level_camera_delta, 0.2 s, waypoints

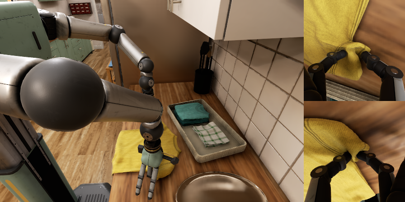R -16 596 390, 0 100 1, -36 1 -93, 8, tips 0 -14 145, 23 100 131, 0 12 146, -23 102 129. L -24 591 672, 8 97 -25, -30 26 92, 26, tips 0 21 144, 23 -102 129, 0 -23 146, -23 -102 129. Base. Camera 1524, -2 55 84, 100 4 0

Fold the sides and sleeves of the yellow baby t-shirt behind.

R500503499500500500493t500504500i500502498m500496500r500501499 L492503504500500500506t500505501i500500499m500500500r500500499 B500500500
